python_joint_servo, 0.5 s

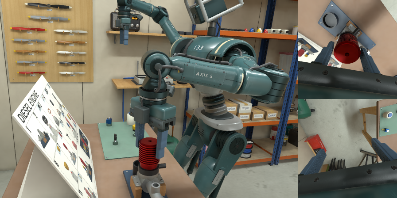R joints -18 135 41 99 135 -95 35, 387 -278 368, 0 0 -100, 0 100 0, 110. L joints 76 71 -67 81 86 -98 37, 463 487 136, 1 -3 -100, -47 88 -3, 62. Torso joints 429. Base. Camera 630 991 403, -29 -92 -26, -96 29 5
right.servo_j([-0.315, 2.364, 0.715, 1.731, 2.352, -1.663, 0.614])
right.gripper.move(0.110)
left.servo_j([1.330, 1.246, -1.173, 1.419, 1.494, -1.716, 0.639])
left.gripper.move(0.062)
torso.move(0.429)
base.move(0.000, 0.000, 0.000)

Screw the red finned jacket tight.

left.servo_j([1.343, 1.251, -1.191, 1.423, 1.502, -1.709, 1.478])
